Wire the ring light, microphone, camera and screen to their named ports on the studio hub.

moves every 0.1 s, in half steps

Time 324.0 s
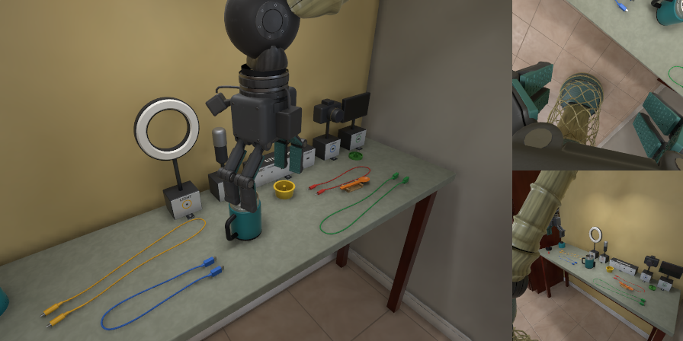C531 R503566348500600500561500579112e609458369

hold
B504500499
R500500500 B514500495
B528500491
B541500487
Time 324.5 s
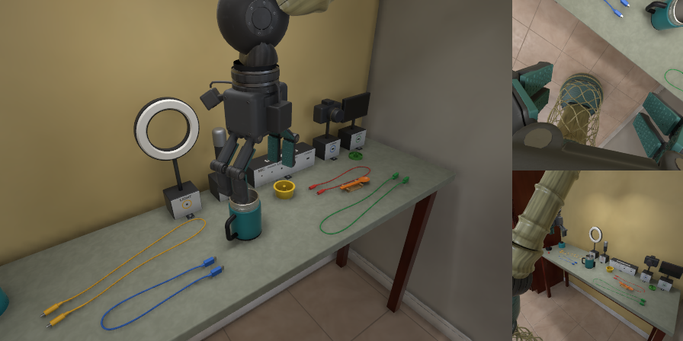C531 R498566355500600500562500578112e606458373

B550499483
B556499480
B558499482
B557499483
B551499484
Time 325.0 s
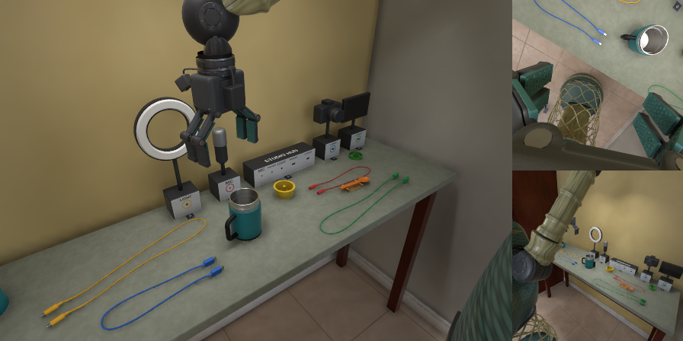C531 R482566383500600499567500574112e592458392

B542499487
B530500491
B516500496
hold
hold
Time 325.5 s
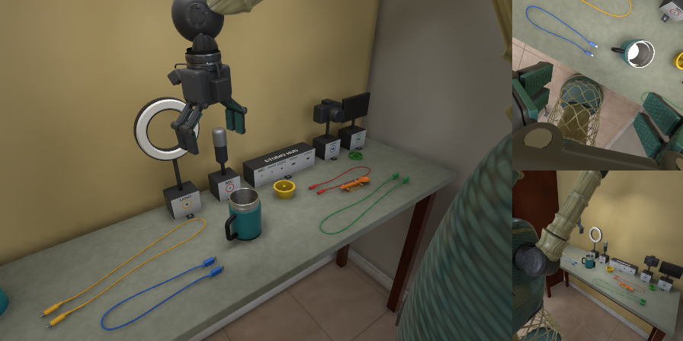C531 R477566392500600499569500572112e585458402

hold
hold
hold
hold
hold
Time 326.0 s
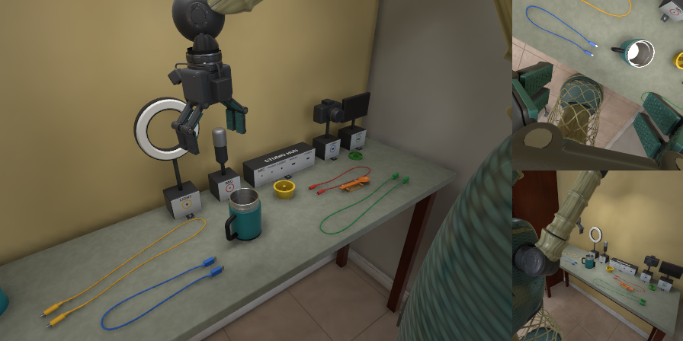C531 R477566392500600500569500572112e585458402

hold
hold
R500502500
R501512498e500512500
R501528498e500528500
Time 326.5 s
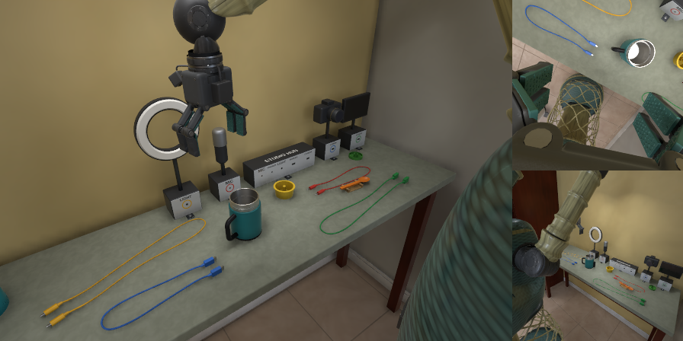C531 R477568392500600500569500572112e585459402

R500540500e500540500
R497540501e500542500
R498532499e500538500
R501516498e503520499
hold
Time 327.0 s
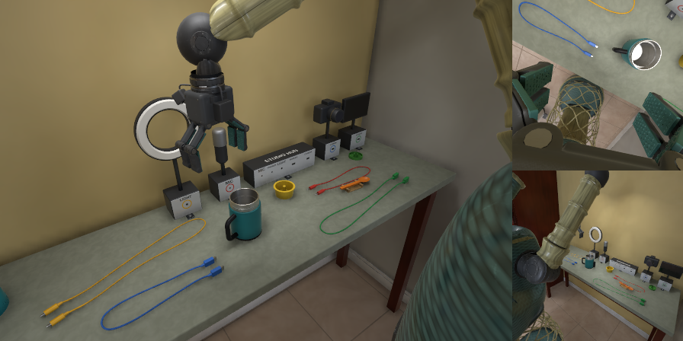C531 R477576392500600500569500572112e586468402

hold
hold
hold
R485510495500494500463
R471518491500486500500
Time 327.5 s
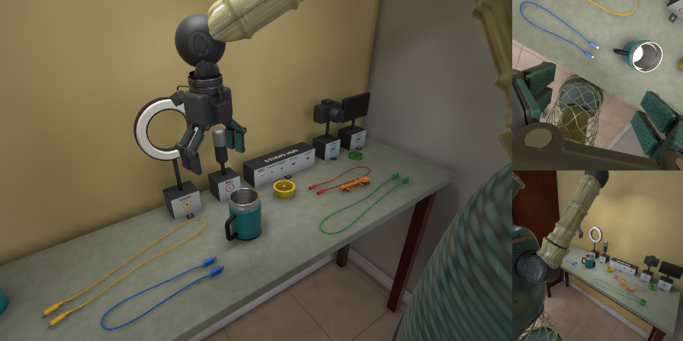C531 R475577392500600500567500574098e584468402

R456528486500480500500
R446534484500474500500
R432542480500466500500e426538517
R422548478500462500500e417548519
R415554474500458500500e410552514
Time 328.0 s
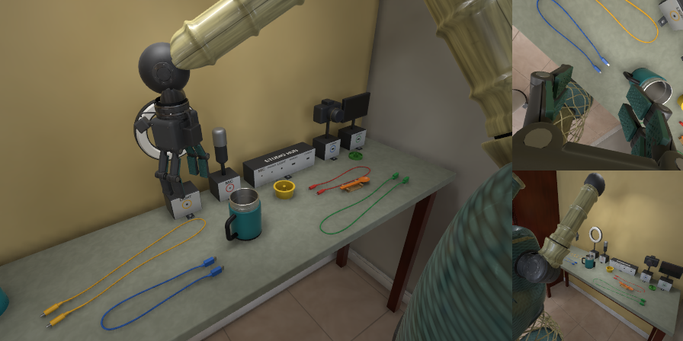C531 R460587388501600500546500589075e566477405

R411554473499456502500e409554511
R411554473499458502500e411558508
R413554474501458503500e412560504
R413554474501458503500e417564499
R413552474499456502500e418566496
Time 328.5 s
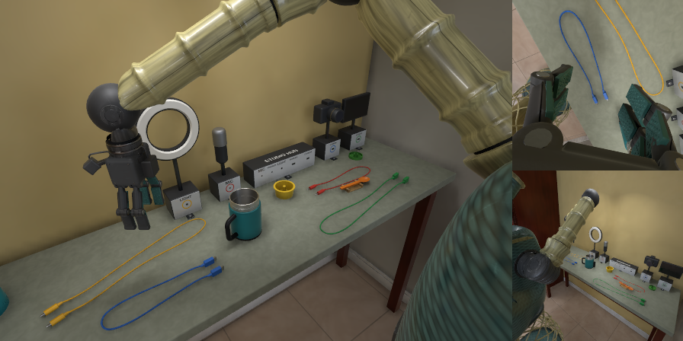C531 R436601381501600500507500600075e542493407

R413552474499456502500e418570491
R410552475501458503500e420572488
R410554475501458503500e422574484
R413552474501456503500e424574479
R412552475501456503500e427578473
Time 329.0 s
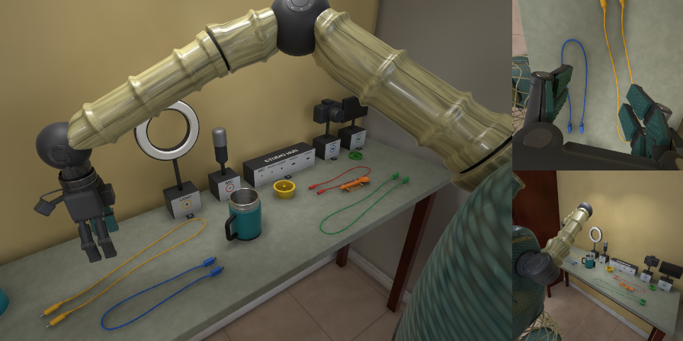C531 R410617373501600500463500593075e520513403

R411550473499458502500e426584469
R410550475499458502500e429586463
R412548475501458503500e432584456
R420542477501462503500e440578453
R432532480501468503500e453564454
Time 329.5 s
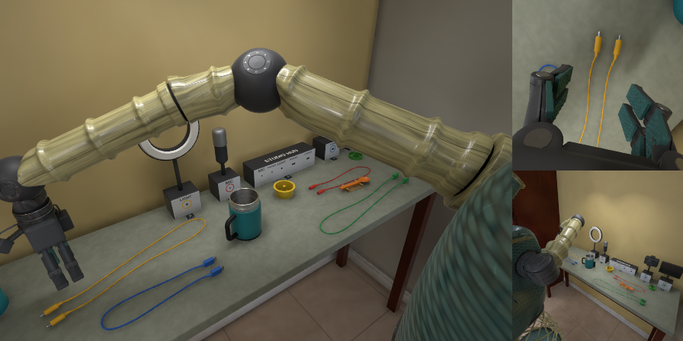C531 R387630367501600499432501573075e501536392

R451522487501478503500e466548465
R468512492501486503500
R486504496
hold
hold
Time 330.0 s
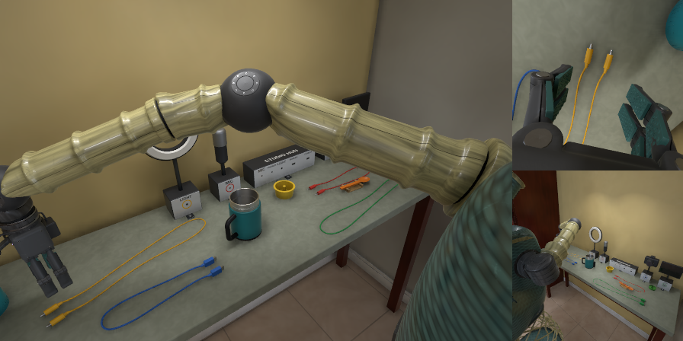C531 R382632365500600500425500567075e496544386

hold
R495518502500498500460
R488536501500498500460
R487546500502498501460
R488544503502498501464
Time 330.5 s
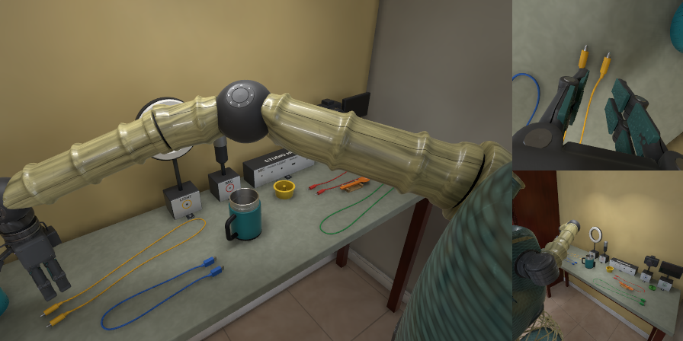C531 R379640365500600500424500565034e494548385

R488542503
R488542501
R494540499
R498536499e497528503
R500530500
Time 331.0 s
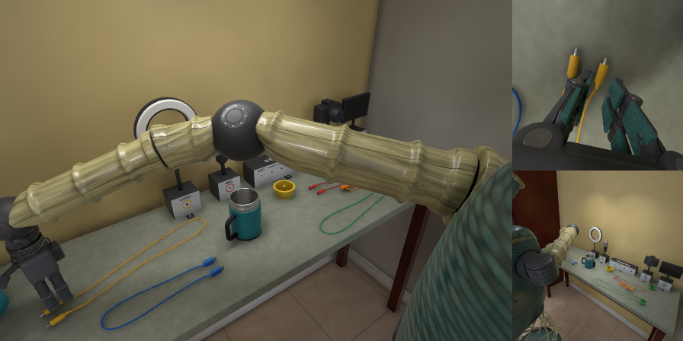C531 R377650366500600500424500565025e491557383

R501524503
R500516500
R500508500
hold
hold
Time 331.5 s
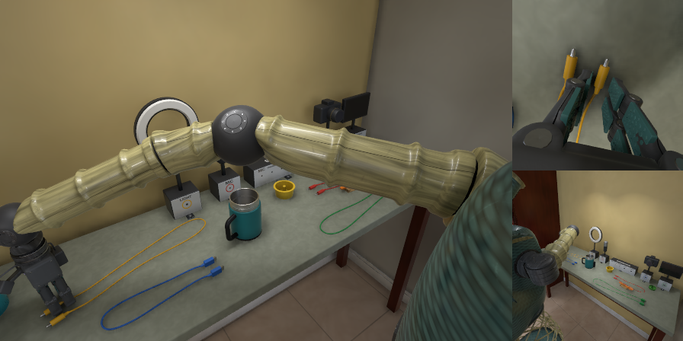C531 R378654366500600500424500565025e491560383

R500500500500500500475
hold
hold
hold
hold
hold
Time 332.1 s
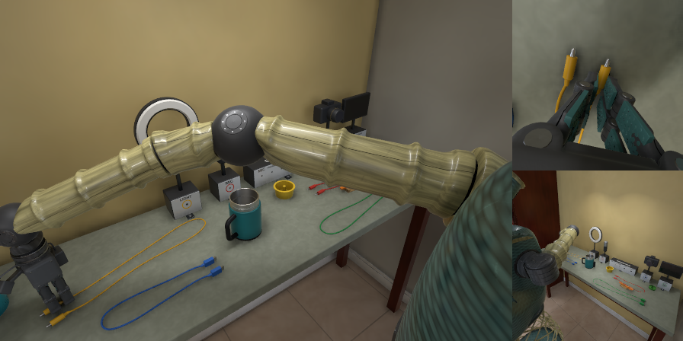C531 R377654366500600500424500565011e491560383

R500486500
R502470501
R511460509500508500500
R522460519500516500500
R543466537500530500500
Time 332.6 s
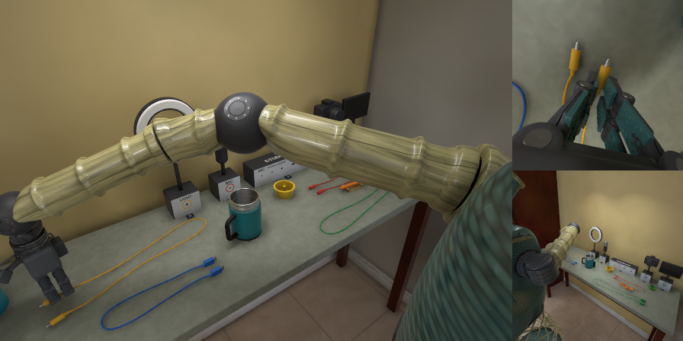C531 R380646368500600501428499569011e493553385

R560472551498544499500e546440563
R574476564498554499500e557438572
R581482572498560499500e561436569
R584486576498562499500e563436564
R586490576499560497500e564440558
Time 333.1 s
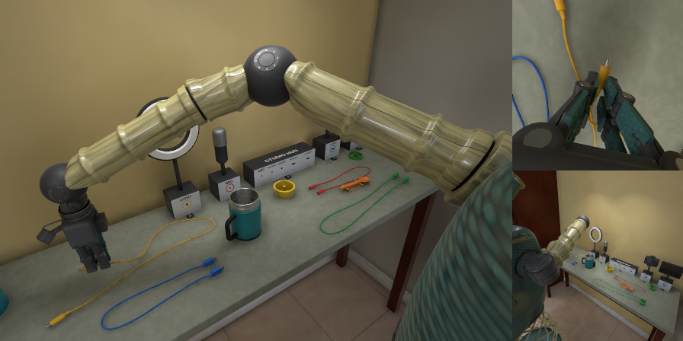C531 R399641385499600500470499595011e508535403

R586492577501560498500e563444551
R586492577500560500500
R587494575498560499500
R585494574499560497500e561452534
R584496576501560498500e560456532
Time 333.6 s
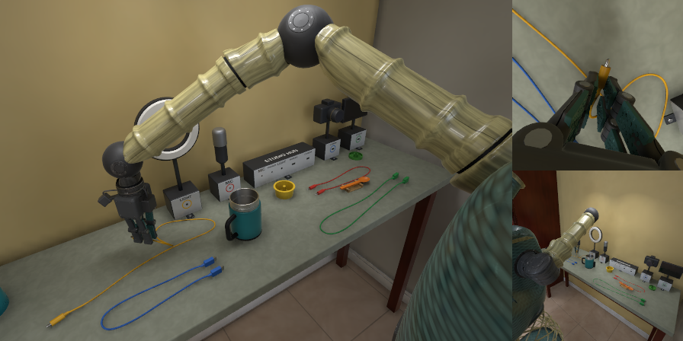C531 R420639403499600500520500598011e526520415

R584496576500560500500e560456527
R584496576498560499500e560458523
R583496573501558498500e557462519
R575498567501552498500
R563502559500544500500
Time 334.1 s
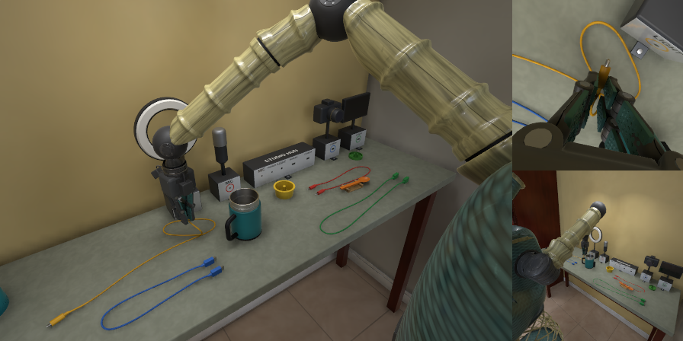C531 R445639425499600501572500569011e542509421

R538512552500532500500
R512522545501520498500
R495524535501510498500
R487520523
R492512512
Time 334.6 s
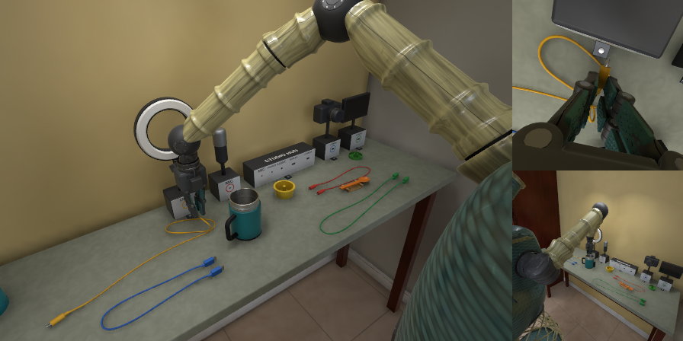C531 R449644436500600500583500555011e543511424

hold
hold
hold
hold
R492498494500502500500
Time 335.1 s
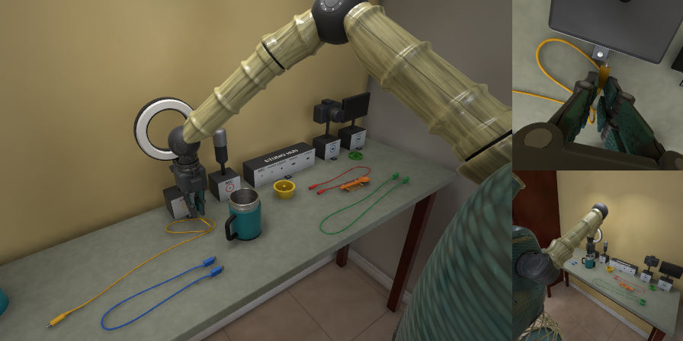C531 R449644437500600501583500555011e543512424

R484498493
R484498497
R489500504e499512508
R496500509e502510510
R498500510
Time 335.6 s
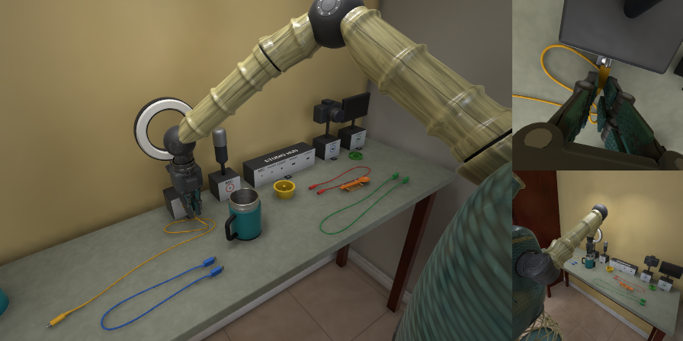C531 R446644437500600501584500555011e541514424

R496500505
R496502500
R497502501
R497504503
R495502506
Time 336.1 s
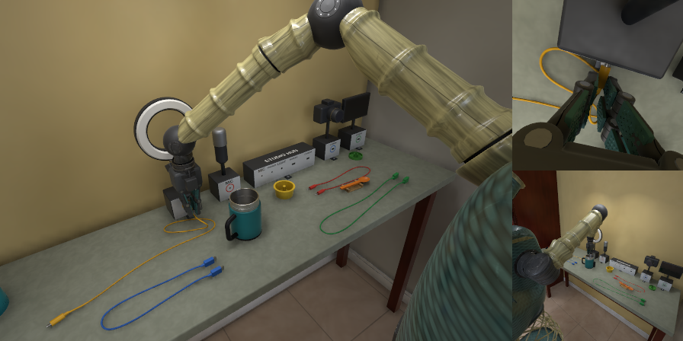C531 R445644438499600501584500555011e541514424

R493500510498500499500
R491500511
R490500513
R489502515
R489502515
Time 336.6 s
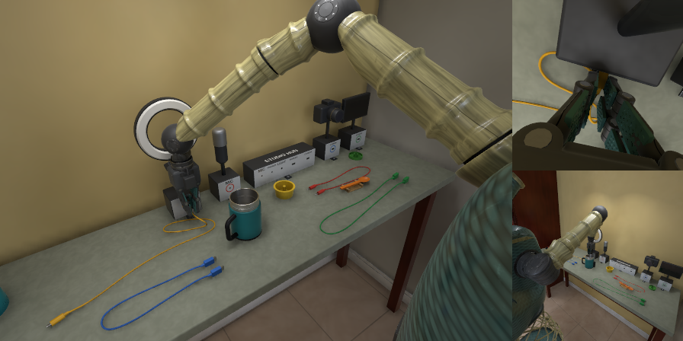C531 R444644440501600499584500554011e540516425

R489502515
hold
hold
R494500508
R497500501
R501500498
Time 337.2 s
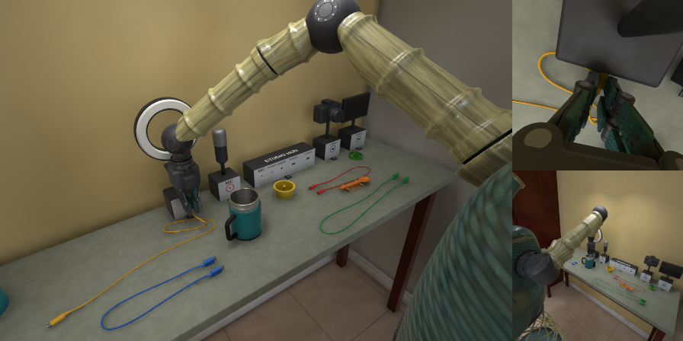C531 R444644440501600499584500554011e540516425

R502500496
hold
hold
R502500496500500500516
hold
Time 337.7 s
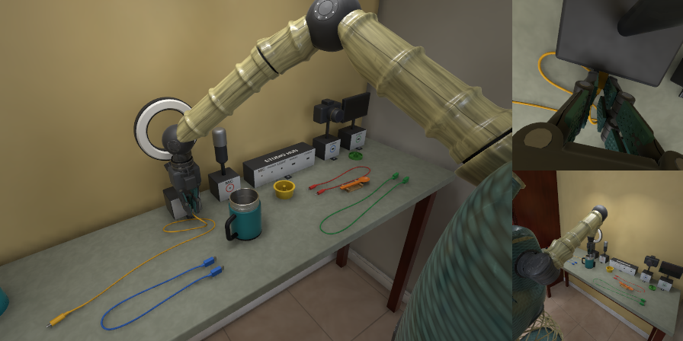C531 R444644439500600500584500555013e540515425

hold
hold
R501492498
R502482496
R501468489500498500540
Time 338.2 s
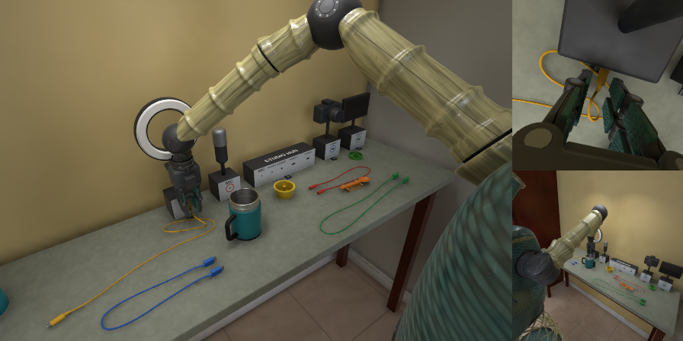C531 R444643439500600500584500555027e541514424

R499460482500494500540e513480495
R489464471500486500540e505486494
R475478458500474500534e489498491
R458490442500462500500e474508486
R446498429501454498500e464518483
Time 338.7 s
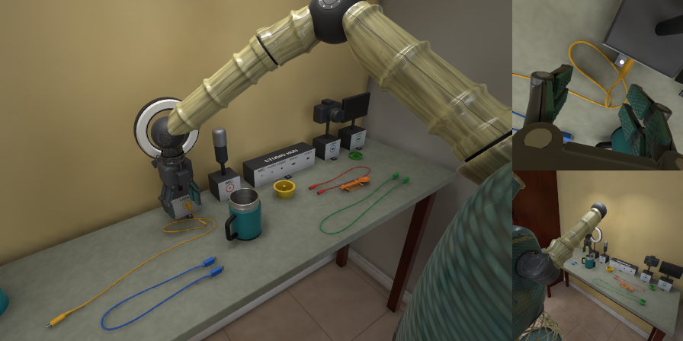C531 R441635431499600500575500566075e540512422

R442500421500448500500
R440502415500446500500
R437500416500444500500
R436500414500444500500e452532476
R438502415500444500500e453536477
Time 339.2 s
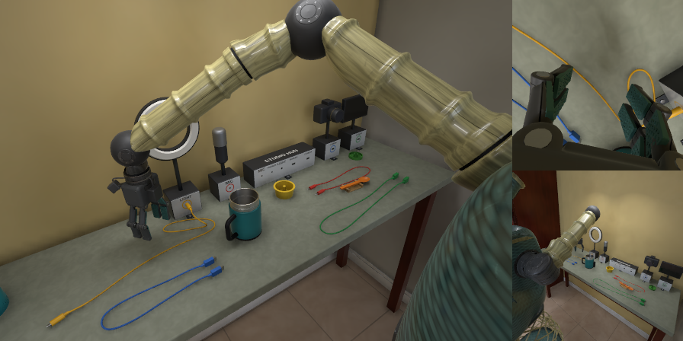C531 R422635407500600500529500596075e527519415

R439502417500444500500e452536471
R440502415499444502500
R438504415499444502500
R438504415500444500500
R438506415500444500500e447546458
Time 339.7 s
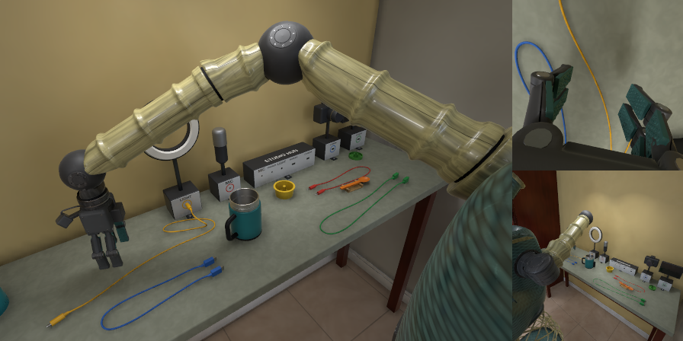C531 R407636387500600500481500598075e512528405

R437506416500444500500
R439508417499444502500
R443510422499446502500
R452512432499454502500e459544455
R462512448500464500500e469538462
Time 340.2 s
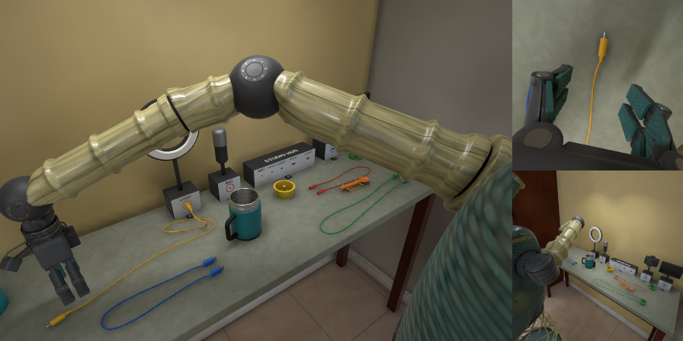C531 R390638363501600500432501573075e499541391

R474508466499476502500e478526475
R487506481501486503500e490514489
Re497502497
R501500498500500500500
hold
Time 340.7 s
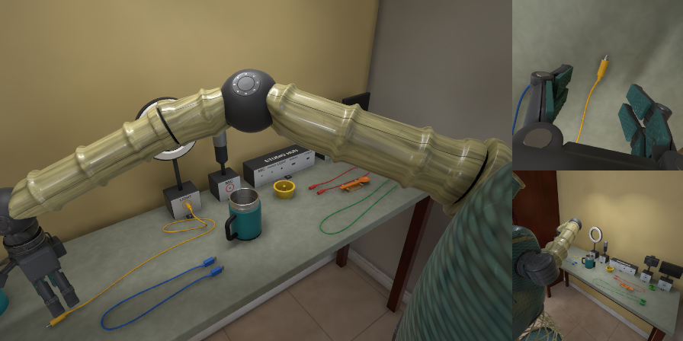C531 R386640359500600500423500564075e496544387

hold
R499512502500502500460
R498524504500502500460
R498530504500502500460
R497530503500500500476
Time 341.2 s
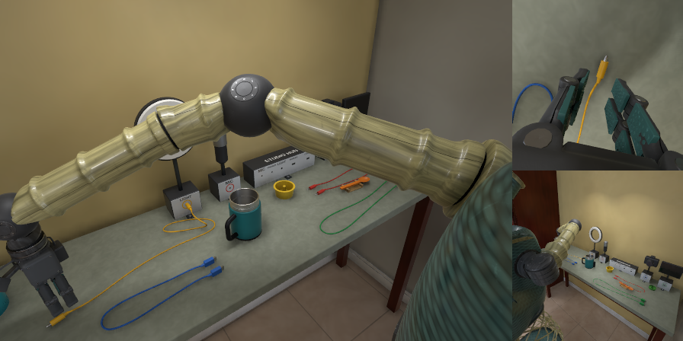C531 R386643359500600500424500565035e495547387

R497532501
R500534500
R500530500
R500524500
R500516500e502514505
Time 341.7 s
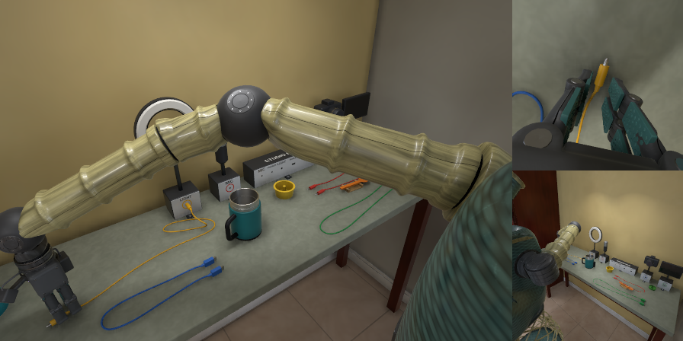C531 R385652359500600500424500565025e494552386

R502508501
hold
R501500498
R499500497500502500475
hold
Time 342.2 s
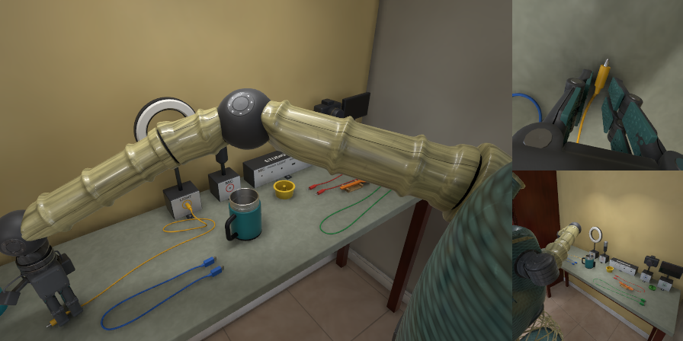C531 R385653359500600500424500565025e494553387

hold
hold
hold
hold
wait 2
R502486501
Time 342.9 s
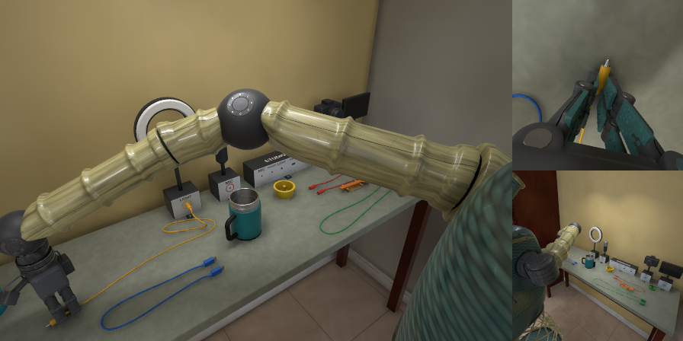C531 R385653359500600500424500566011e494553387

R502470501
R502450501500504500500
R504436502500510500500
R514432517500518500500
R528438539500524500500e534450537
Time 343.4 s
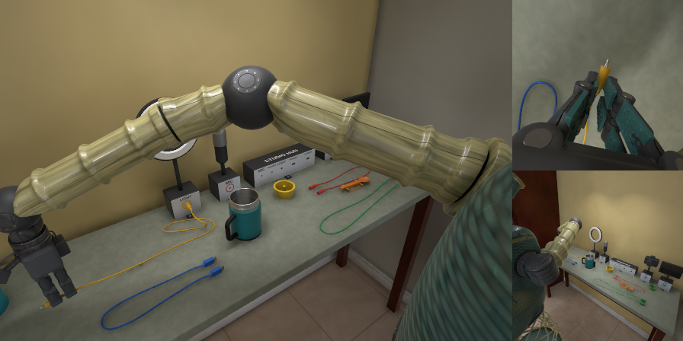C531 R387639362500600500431500573011e497543388

R545454565498528499500
R558468581498532499500
R563478588500532500500e560454567
R566486587500530500500e561462565
R567494590499528497500e560468560
